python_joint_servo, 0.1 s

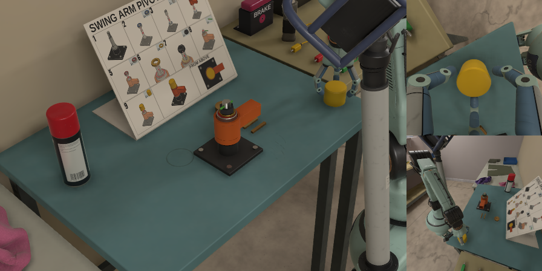R joints 33 1 120 5 53 -159, 300 -198 49, -1 -1 -100, -55 84 0, 76, tips 0 -46 146, 40 23 146, -40 23 146. Torso joints 247. Base. Camera -506 1112 1104, 56 -53 -63, -72 -70 -5
arm.servo_j([0.576, 0.010, 2.086, 0.094, 0.916, -2.775])
arm.gripper.move(0.076)
arm.move_thumb(0.000, -0.046, 0.146)
arm.move_index(0.040, 0.023, 0.146)
arm.move_middle(-0.040, 0.023, 0.146)
torso.move(0.247)
base.move(0.000, 0.000, 0.000)

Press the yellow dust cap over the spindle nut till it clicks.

arm.servo_j([0.573, 0.025, 2.103, 0.097, 0.884, -2.776])
arm.gripper.move(0.065)
arm.move_thumb(0.000, -0.040, 0.141)
arm.move_index(0.035, 0.020, 0.142)
arm.move_middle(-0.035, 0.020, 0.142)
